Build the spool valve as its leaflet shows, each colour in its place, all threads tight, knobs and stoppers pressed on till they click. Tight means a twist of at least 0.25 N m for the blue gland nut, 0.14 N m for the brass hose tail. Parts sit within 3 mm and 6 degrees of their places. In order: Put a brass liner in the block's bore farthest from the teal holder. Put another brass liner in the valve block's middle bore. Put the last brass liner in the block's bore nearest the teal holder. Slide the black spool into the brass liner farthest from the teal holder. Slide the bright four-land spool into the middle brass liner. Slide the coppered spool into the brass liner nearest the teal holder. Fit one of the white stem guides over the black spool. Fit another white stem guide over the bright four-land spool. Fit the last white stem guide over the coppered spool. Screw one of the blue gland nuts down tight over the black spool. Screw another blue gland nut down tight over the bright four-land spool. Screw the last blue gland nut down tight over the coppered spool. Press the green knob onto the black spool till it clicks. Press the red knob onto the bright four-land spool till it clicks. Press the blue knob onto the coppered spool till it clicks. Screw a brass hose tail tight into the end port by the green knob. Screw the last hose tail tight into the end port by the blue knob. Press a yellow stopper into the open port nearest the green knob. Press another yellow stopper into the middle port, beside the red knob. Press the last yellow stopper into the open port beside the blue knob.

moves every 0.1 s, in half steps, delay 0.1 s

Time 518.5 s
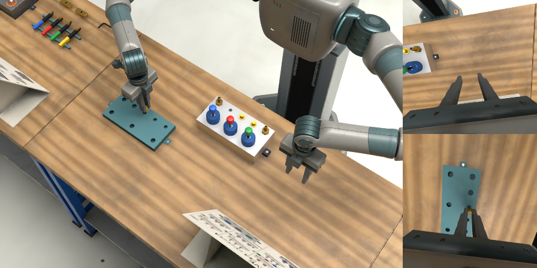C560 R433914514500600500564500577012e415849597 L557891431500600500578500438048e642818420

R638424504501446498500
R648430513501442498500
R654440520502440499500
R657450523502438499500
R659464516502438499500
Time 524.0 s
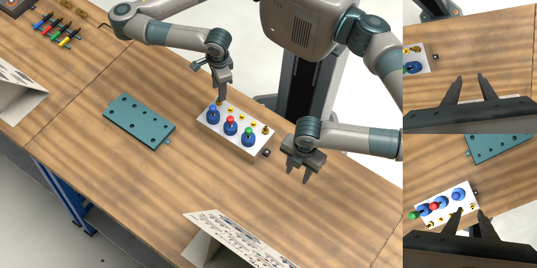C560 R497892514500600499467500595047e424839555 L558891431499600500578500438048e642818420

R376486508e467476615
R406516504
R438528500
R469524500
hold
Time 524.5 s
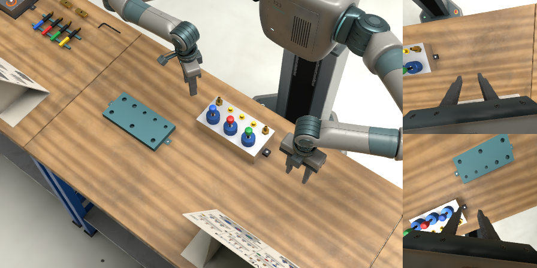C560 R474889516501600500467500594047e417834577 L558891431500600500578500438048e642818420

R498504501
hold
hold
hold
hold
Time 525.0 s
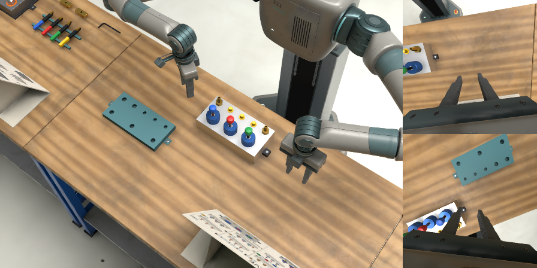C560 R472891516500600500467500595047e416835579 L558891431500600500578500438048e642818420

hold
R502498501
hold
R502498501
hold
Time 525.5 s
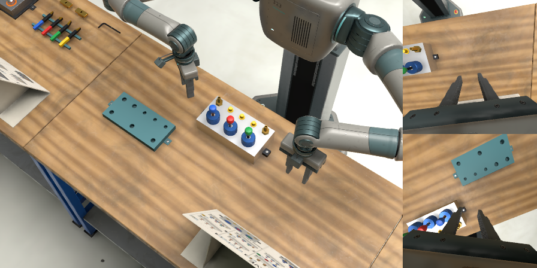C560 R472891516500600500467500595047e416835578 L558891431500600500578500438048e642818420

hold
hold
hold
hold
hold
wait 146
done
